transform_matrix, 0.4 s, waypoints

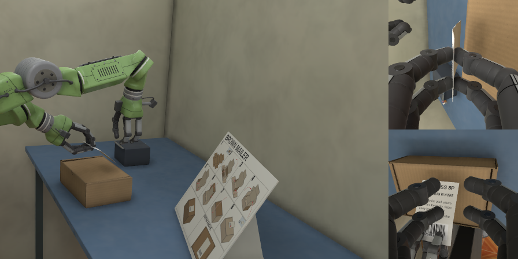R 621 -73 202, 0 26 -97, 0 -97 -26, 24, tips 18 -21 145, 18 19 145, -18 19 145, -18 -19 145. L 520 -19 172, 86 0 -50, -50 0 -86, 0, tips 18 5 146, 18 -6 146, -18 -6 145, -18 6 146. Base. Camera -22 -1329 603, 57 78 -25, 82 -57 9
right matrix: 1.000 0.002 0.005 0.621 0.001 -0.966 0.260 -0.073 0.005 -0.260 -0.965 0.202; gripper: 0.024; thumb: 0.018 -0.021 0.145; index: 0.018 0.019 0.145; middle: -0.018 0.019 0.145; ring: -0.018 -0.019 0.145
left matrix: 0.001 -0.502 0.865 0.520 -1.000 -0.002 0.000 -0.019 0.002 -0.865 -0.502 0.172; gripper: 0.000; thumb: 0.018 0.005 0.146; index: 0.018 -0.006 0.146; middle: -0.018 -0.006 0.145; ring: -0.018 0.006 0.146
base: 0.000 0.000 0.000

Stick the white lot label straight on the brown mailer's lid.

right matrix: 1.000 0.002 0.005 0.620 0.001 -0.943 0.333 -0.051 0.005 -0.333 -0.943 0.169; gripper: 0.028; thumb: 0.018 -0.022 0.147; index: 0.018 0.023 0.147; middle: -0.018 0.023 0.147; ring: -0.018 -0.023 0.147
left matrix: -0.013 -0.537 0.843 0.522 -1.000 0.005 -0.013 -0.019 0.003 -0.843 -0.537 0.135; thumb: 0.018 -0.005 0.141; index: 0.018 0.011 0.138; middle: -0.018 0.008 0.138; ring: -0.018 -0.005 0.141
